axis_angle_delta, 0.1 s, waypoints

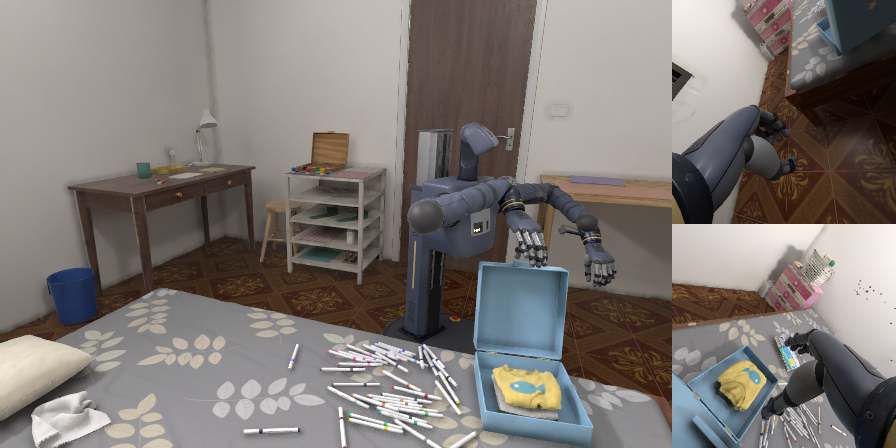R 431 -249 386, 16 -11 -98, 83 -52 20, 96, tips 15 -12 123, 21 106 124, 4 106 125, -13 107 122, -28 104 102. L 430 270 177, 6 -6 -100, -77 64 -8, 34, tips 15 -23 124, 21 -71 125, 4 -72 125, -13 -72 122, -28 -74 109. Base. Camera 932 -1333 791, -75 60 -28, 62 78 0

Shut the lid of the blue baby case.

right position: -2.8 5.4 0.4; rotation: -0.22 -0.23 -0.95 11.4; thumb: 0.0 0.0 0.0; index: 0.0 0.1 0.0; middle: 0.0 0.1 0.0; ring: 0.0 0.0 0.0; little: 0.0 0.0 0.0
left position: 0.1 0.0 0.1; rotation: -0.69 -0.72 -0.08 0.1; gripper: 3.3; thumb: 0.0 -0.1 0.0; index: 0.0 0.1 0.1; middle: 0.0 0.1 0.0; little: 0.0 0.0 0.0
base: 0.1 0.0 0.0
